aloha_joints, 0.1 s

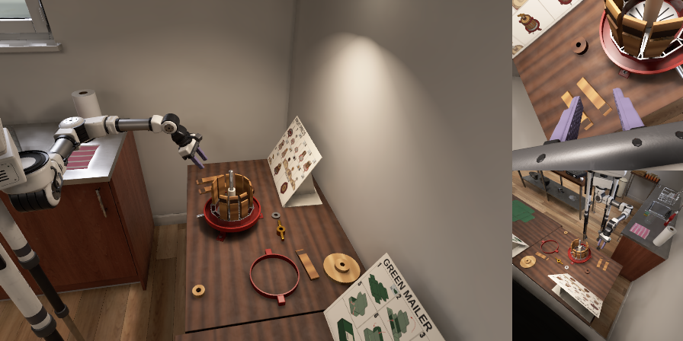R joints -65 93 88 101 91 62 13, 831 77 987, 44 -23 -87, -72 -67 -19, 44. Torso joints 669. Base. Camera 302 -956 1730, 52 64 -57, 79 -62 2
[-1.143, 1.618, 1.532, 1.769, 1.596, 1.082, 0.224, 0.40, 0.669, 0.000, 0.000, 0.000]

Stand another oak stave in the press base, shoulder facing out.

[-1.206, 1.488, 1.557, 1.685, 1.671, 0.921, 0.182, 0.40, 0.669, 0.000, 0.000, 0.000]
